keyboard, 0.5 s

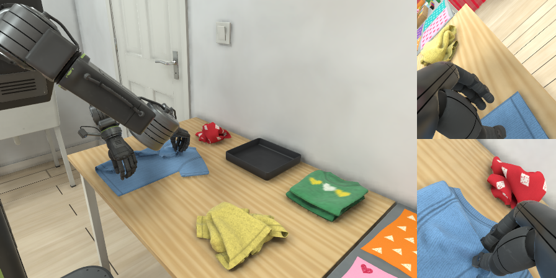R -126 521 1049, -9 99 9, 63 -1 78, 0, tips 12 31 105, 17 41 105, 6 41 106, -10 38 102, -24 40 91. L -284 494 815, 0 100 0, -67 0 75, 30, tips 13 -18 104, 18 -61 105, 3 -61 105, -10 -61 102, -23 -63 92. Base. Camera 1311, 0 42 91, 100 1 0

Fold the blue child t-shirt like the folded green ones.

R> thumb -1 -12 7 index 1 10 5 middle -1 7 3 ring -1 5 1 little -1 4 1
